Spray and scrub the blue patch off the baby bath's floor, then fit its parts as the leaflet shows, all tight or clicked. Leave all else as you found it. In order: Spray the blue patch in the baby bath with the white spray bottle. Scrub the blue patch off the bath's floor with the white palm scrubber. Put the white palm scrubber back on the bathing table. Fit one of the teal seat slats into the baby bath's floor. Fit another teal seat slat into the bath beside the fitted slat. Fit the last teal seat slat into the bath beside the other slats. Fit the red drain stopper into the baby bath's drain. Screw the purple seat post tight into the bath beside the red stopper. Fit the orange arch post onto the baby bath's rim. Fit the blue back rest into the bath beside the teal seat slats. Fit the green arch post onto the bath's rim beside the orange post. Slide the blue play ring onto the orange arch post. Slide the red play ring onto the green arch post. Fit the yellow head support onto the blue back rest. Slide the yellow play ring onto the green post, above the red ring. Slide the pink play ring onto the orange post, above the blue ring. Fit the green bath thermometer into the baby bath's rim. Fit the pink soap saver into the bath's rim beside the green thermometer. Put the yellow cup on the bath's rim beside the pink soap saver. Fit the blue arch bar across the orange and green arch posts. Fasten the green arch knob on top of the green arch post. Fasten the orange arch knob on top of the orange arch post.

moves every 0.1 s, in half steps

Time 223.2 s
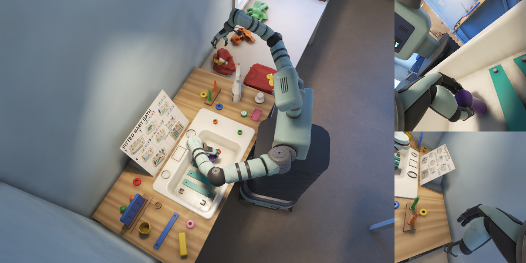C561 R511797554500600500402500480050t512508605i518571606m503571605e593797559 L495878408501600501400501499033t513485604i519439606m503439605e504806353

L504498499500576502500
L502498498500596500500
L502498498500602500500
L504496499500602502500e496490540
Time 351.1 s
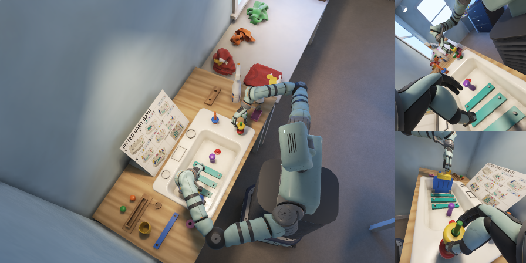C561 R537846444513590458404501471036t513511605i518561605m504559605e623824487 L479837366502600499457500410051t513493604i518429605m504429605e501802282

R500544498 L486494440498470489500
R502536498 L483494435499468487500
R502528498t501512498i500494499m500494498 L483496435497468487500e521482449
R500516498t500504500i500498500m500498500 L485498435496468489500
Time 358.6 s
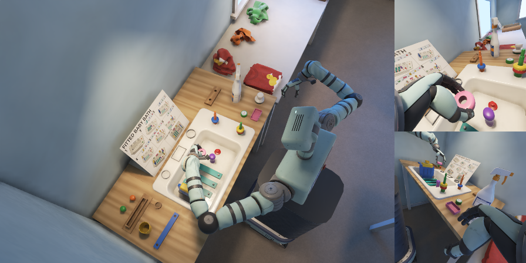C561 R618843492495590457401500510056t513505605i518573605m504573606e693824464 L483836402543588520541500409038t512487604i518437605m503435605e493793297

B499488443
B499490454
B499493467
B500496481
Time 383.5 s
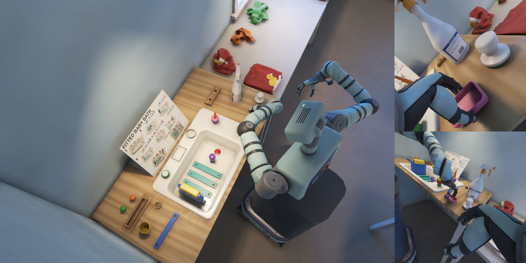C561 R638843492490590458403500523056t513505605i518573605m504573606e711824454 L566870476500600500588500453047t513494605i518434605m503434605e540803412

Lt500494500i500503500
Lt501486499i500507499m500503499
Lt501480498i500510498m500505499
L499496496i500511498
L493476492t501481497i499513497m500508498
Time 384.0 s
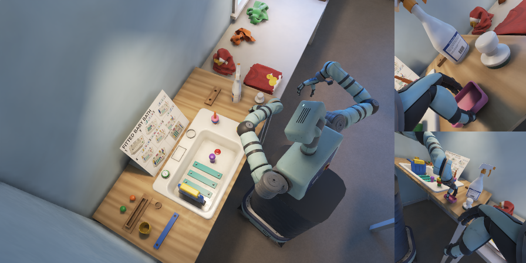C561 R638843492490590458403500523056t513505605i518573605m504573606e711824454 L566869476500600500588500453044t513492605i518435605m503435605e540802411

L482456488
L460448477
L438446464i500512498
L427446460
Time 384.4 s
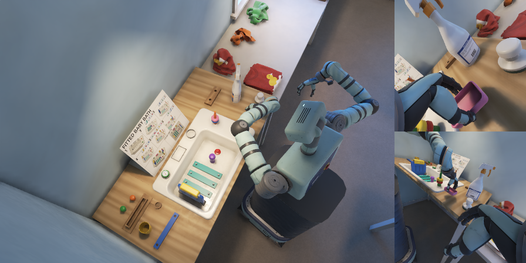C561 R638843492490590458403500523056t513505605i518573605m504573606e711824454 L560860473500600501588500453044t513492604i517436605m503436605e529794408

L423446459
L423450457
L423452457
L419456456
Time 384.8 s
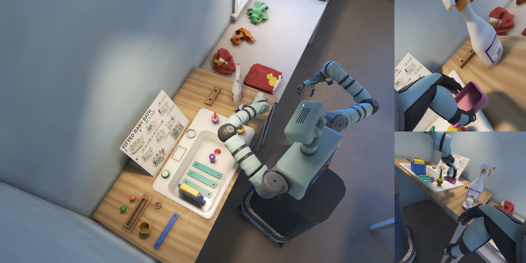C561 R637843492490590458403500523056t513505605i518573605m504573606e711824454 L541847463500600501588500453044t513492604i518436605m503436605e514784397

L416460453
L414468451e441488432
L414476453e445498431
L414484453e452500430
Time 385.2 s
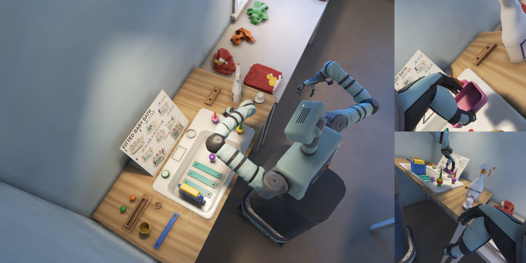C561 R637842492490590458403500523056t513505605i518573605m504573606e711824454 L521839453500600501588500453044t513492604i518436605m503436605e500781381

L414492453e456506429
L412496453
L412498451
L410502450
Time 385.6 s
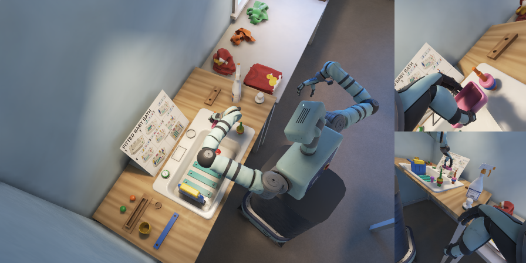C561 R637843492490590458403500523056t513505605i518573605m504573606e711824454 L502837443500600500588500453044t513492604i518436605m503436605e490784364

L410506450
L412510451
L414514453
L414522453500502500500
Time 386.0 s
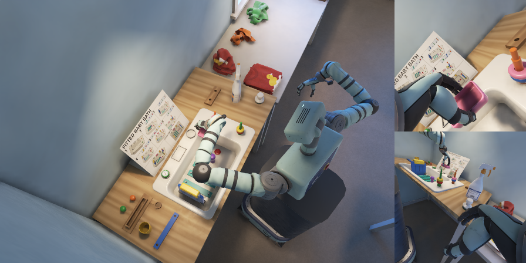C561 R637843492490590458403500523056t513505605i518573605m504573606e711824454 L482839433500600500588500453044t513492604i518436605m503436605e486787348

L416528453
L416534453
L418540454
L419542456
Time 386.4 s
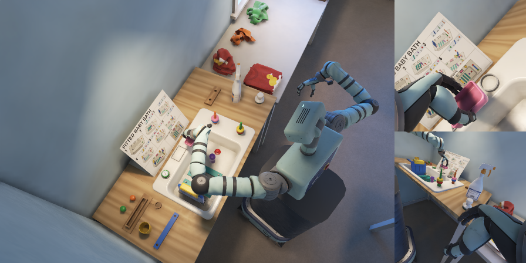C561 R637843492490590458403500523056t513505605i518573605m504573606e711824454 L465845424501600500588500452044t513492604i518436605m503436605e485793337

L421546457
L425546457
L429544460
L440538467
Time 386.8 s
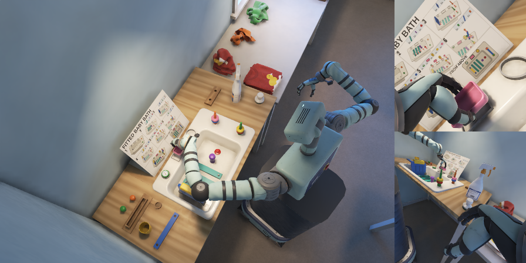C561 R637842492490590458403500523056t513505605i518573605m504573606e711824454 L445856414501600500588499452044t513492604i518436605m503436605e484798331

L456528474
L479514485
L495504495
hold
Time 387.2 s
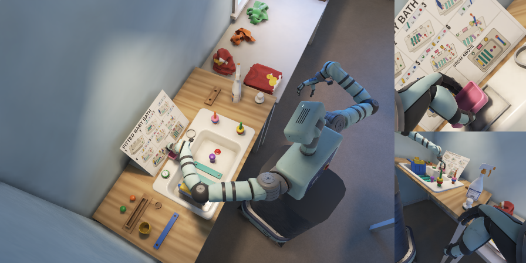C561 R637842492490590458403500523056t513505605i518573605m504573606e711824454 L439860411500600500588500452044t513492604i518436605m503436605e485800331

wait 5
L502502498
hold
hold
hold
L510502500509500504500
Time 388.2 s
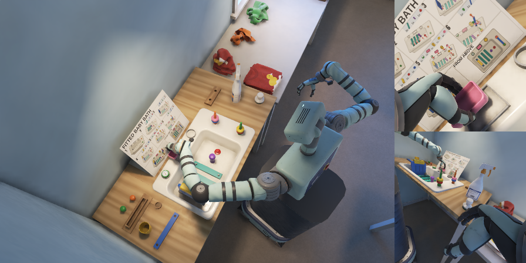C561 R637842492490590458403500523056t513505605i518573605m504573606e711824454 L439860411500600500588500452044t513492604i518436605m503436605e484800331

L520504502517500506500
L524506501521498507500
L524508501521498507500
L515512499
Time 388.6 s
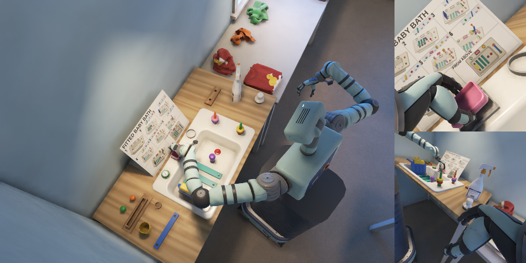C561 R637842492490590458403500523056t513505605i518573605m504573606e711824454 L443861412496599513588510454044t513492604i518436605m503436605e485802325

L504516499504502501500
L502512498
L503506495500500500500e500492500
L504502489
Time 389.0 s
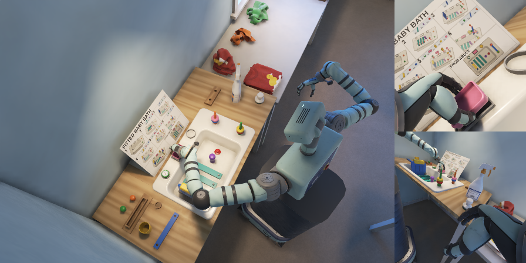C561 R637843492490590458403500523056t513505605i518573605m504573606e711824454 L445863412495599516588512453044t513492604i518436605m503436605e485803324

L505500487498500500500
L502506492491500496500
L500510500483500494500
L499512504479500493500
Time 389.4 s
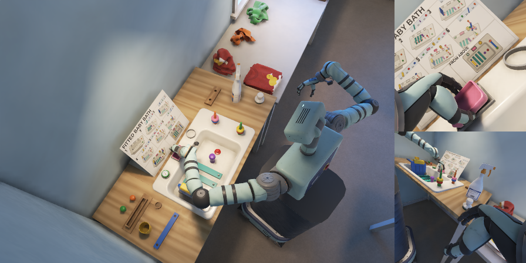C561 R637842492490590458403500523056t513505605i518573605m504573606e711824454 L445864411497599510588507453044t513491604i518435605m503435605e485802326

L501514504479500493500t500482498m501508498
L502510502
L502506502496500499500
hold
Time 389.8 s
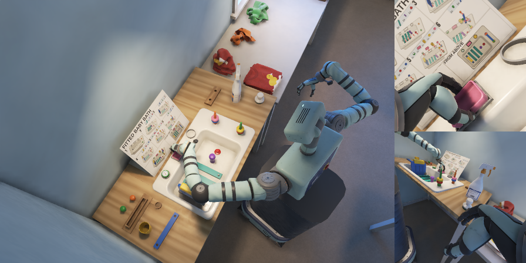C561 R637843492490590458403500523056t513505605i518573605m504573606e711824454 L445866412500600500588500453044t513492604i518435605m504435605e485802331

hold
L500502498
hold
hold
Lt500486499i499510499m500506499
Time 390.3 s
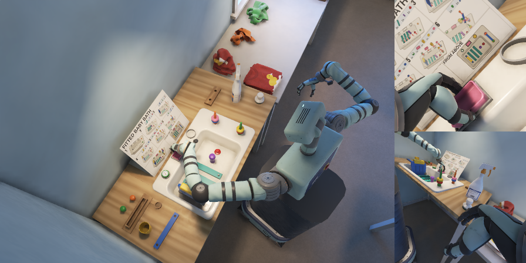C561 R637842492490590458403500523056t513505605i518573605m504573606e711824454 L445866412500600500588500453044t513492604i518435605m504435605e484802331

L500500498t500495500i500503500m500502500
Lt500501500i500499500m500499500
L503500497t500501500i500499500
Lt500502500i500498500m500498500
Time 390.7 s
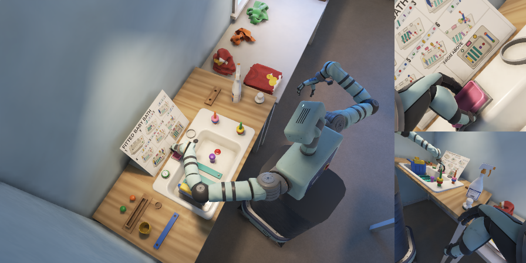C561 R637843492490590458403500523056t513505605i518573605m504573606e711824454 L445866412500600500588500453048t513494604i518434606m504433605e484802331

L500500498t500502500i500498500m500498500
Lt500505500i500493500m500493500
L500496498t500506500i500490500m500490500
L499474494500498500500t500503500i500492500m500492500
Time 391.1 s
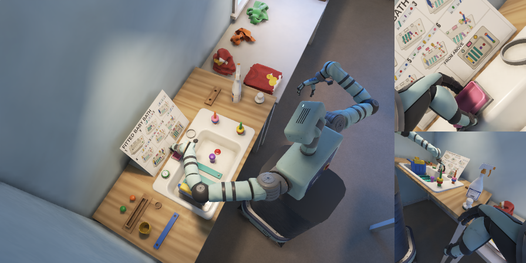C561 R637842492490590458403500523056t513505605i518573605m504573606e711824454 L445865412500600500588500452058t513497605i518428606m504428606e485802331

L496452483500494500500t500501500i500497500m500497500
L486448452500484500500t500504500i500494500m500494500
L474456421500474500500t500505500i500493500m500493500
L469466405500468500500t500505500m500494500
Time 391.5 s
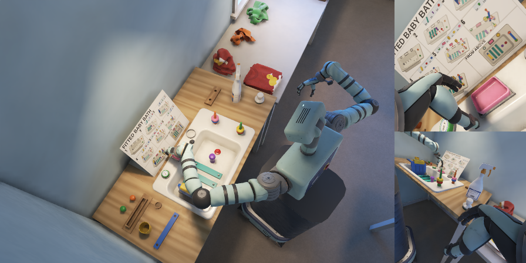C561 R637843492490590458403500523056t513505605i518573605m504573606e711824454 L440854399500600500594500466072t513502605i518418606m504419606e486795323

L468472401500466500500
L466478401500464500500
L466482401498464500500
L466486401498466500500
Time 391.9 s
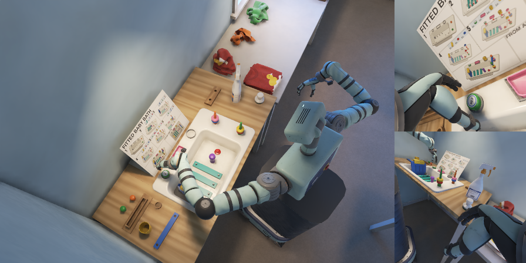C561 R637842492490590458403500523056t513505605i518573605m504573606e711824454 L433849377500600500600500493075t513504605i518417606m504417606e490790312

L466490399500466500500
L465496396500466500500
L465500396500466500500
L466500399498464500500
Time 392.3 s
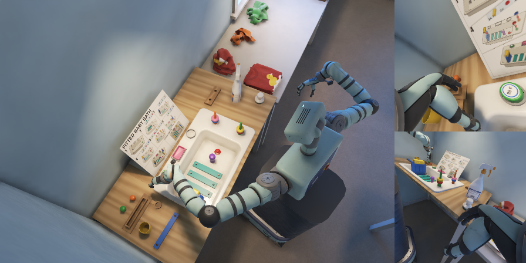C561 R637842492490590458403500523056t513505605i518573605m504573606e711824454 L424848354500600500598500520075t513504605i518417606m504417606e494788303

L466502399498464500500
L465504398500466502500
L466504399500466502500
L466504399500466500500
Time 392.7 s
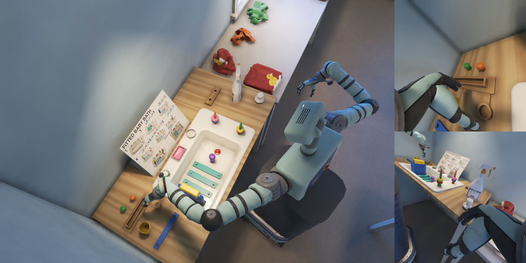C561 R637842492490590458403500523056t513505605i518573605m504573606e711824454 L417848335500600500591500542075t513504605i518417606m504417606e496787299

L467506397498466500500e500500502
L466508399498466502500
L468506403500466502500
L471506414500470502500
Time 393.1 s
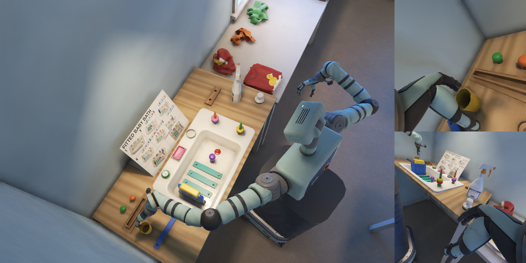C561 R637842492490590458403500523056t513505605i518573605m504573606e711824454 L409849310500600501574499567075t513504605i518417606m504417606e496788300

L478506432498476502500
L488504461498486500500
hold
hold
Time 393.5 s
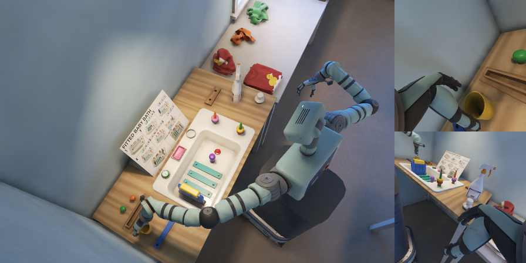C561 R637842492490590458403500523056t513505605i518573605m504573606e711824454 L406850303501600500568500573075t513504605i518417606m504417606e494791303

hold
hold
hold
L500526498
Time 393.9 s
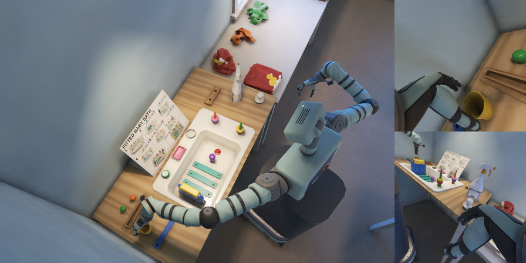C561 R637842492490590458403500523056t513505605i518573605m504573606e711824454 L406851303500600500568500573075t513504605i518417606m504417606e494791303

L500550500t500497500i500502500m500502500
L500554500500502502500t500495500i500504500m500504500
L500546500m500504500
L502528500t500496500i500503500m500504500
